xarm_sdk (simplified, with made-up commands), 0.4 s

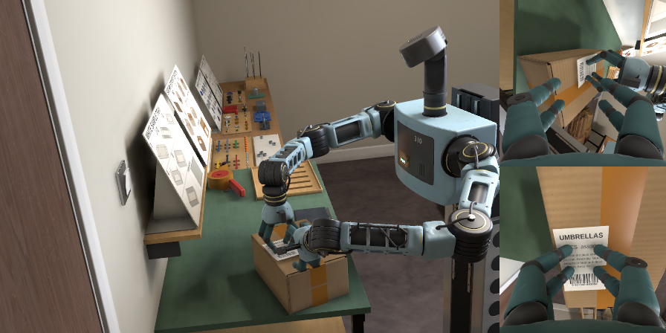R 549 8 940, 0 0 -100, -100 -4 0, 29, tips 19 -22 131, 19 23 131, -19 24 131, -19 -21 131. L 542 147 998, 4 -82 -57, 3 -57 82, 55, tips 19 33 131, 19 -39 131, -19 -36 131, -19 33 131. Base. Camera 947 1387 1756, -22 -90 -37, -96 28 -11
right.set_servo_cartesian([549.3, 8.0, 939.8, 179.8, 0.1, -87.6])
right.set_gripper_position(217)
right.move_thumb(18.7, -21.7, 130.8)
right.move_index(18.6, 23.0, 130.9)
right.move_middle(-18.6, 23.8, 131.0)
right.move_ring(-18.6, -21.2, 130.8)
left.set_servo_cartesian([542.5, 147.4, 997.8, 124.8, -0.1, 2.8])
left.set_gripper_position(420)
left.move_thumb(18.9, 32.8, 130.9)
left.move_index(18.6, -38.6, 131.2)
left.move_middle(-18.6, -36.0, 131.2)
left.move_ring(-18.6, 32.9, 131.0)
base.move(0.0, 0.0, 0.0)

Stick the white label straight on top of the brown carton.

right.set_servo_cartesian([548.3, 32.9, 935.1, 179.9, 0.2, -87.5])
right.set_gripper_position(230)
right.move_thumb(18.7, -22.7, 131.8)
right.move_index(18.6, 23.4, 131.8)
right.move_middle(-18.6, 22.5, 131.9)
right.move_ring(-18.6, -21.6, 131.1)
left.set_servo_cartesian([540.8, 210.9, 1010.4, 124.8, 0.1, 2.6])
left.set_gripper_position(382)
left.move_index(18.6, -33.4, 131.0)
left.move_middle(-18.6, -33.9, 130.9)
left.move_ring(-18.6, 33.4, 130.8)
